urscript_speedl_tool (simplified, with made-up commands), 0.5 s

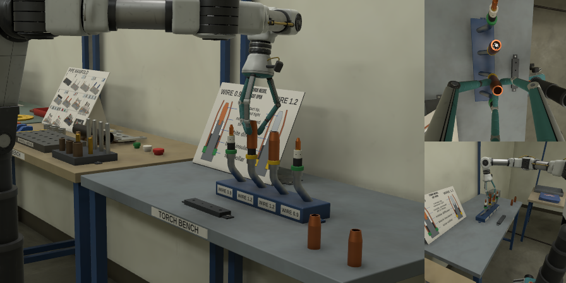R 109 283 1844, -9 98 -15, -99 -10 -9, 21, tips 0 -16 198, 15 9 199, -14 8 199. Base. Camera 482, 0 17 99, 100 -1 0

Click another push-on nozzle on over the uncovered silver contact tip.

speedl(in_tool([-0.005, -0.004, 0.042, 0.00, 0.00, 0.00]), a=5)
rq_move(212)
set_thumb([0.000, 0.000, 0.000])
set_index([0.000, 0.000, 0.000])
set_middle([0.000, 0.000, 0.000])
set_base([0.000, 0.000, 0.000])
